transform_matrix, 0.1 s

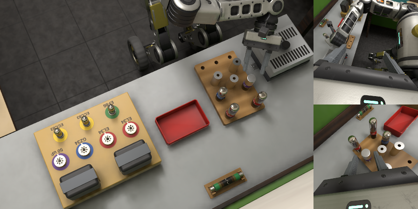R 539 -6 913, 63 -42 -65, -56 -83 0, 46. L 258 158 1147, 13 -80 -59, -99 -10 -8, 110. Base. Camera 857 -545 1989, -29 17 -94, 41 91 4
right matrix: 0.541 -0.558 0.629 0.539 -0.365 -0.830 -0.422 -0.006 0.758 -0.001 -0.652 0.913; gripper: 0.046
left matrix: -0.008 -0.992 0.128 0.258 -0.596 -0.098 -0.797 0.158 0.803 -0.083 -0.591 1.147; gripper: 0.110
base: 0.000 0.000 0.000

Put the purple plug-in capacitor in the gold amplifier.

right matrix: 0.543 -0.556 0.629 0.538 -0.366 -0.831 -0.419 -0.005 0.756 -0.003 -0.655 0.911
left matrix: -0.008 -0.992 0.128 0.258 -0.596 -0.098 -0.797 0.157 0.803 -0.083 -0.590 1.147
